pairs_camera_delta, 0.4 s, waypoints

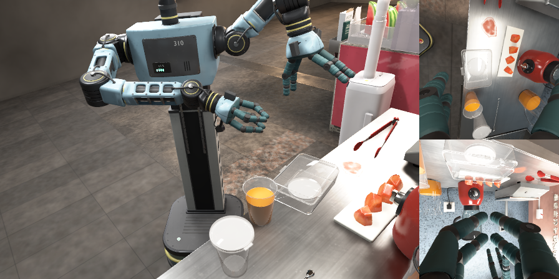R 145 -48 851, 88 40 -24, 43 -51 74, 2, tips 19 -9 131, 19 9 131, -19 9 131, -19 -9 131. L 262 -137 772, 32 89 32, 67 2 -74, 112, tips 19 92 115, 19 -66 131, -19 -66 131, -19 92 115. Camera 1510, -10 -85 -52

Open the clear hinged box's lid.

R: position x=+11 y=+91 z=+57 grip=-1 thumb thumb_x=+0 thumb_y=+0 thumb_z=-1 index index_x=+0 index_y=+0 index_z=+0 middle middle_x=+0 middle_y=+0 middle_z=+0 ring ring_x=+0 ring_y=+0 ring_z=+0 | L: position x=+10 y=+91 z=+56 thumb thumb_x=+0 thumb_y=-1 thumb_z=-1 ring ring_x=+0 ring_y=+1 ring_z=+0
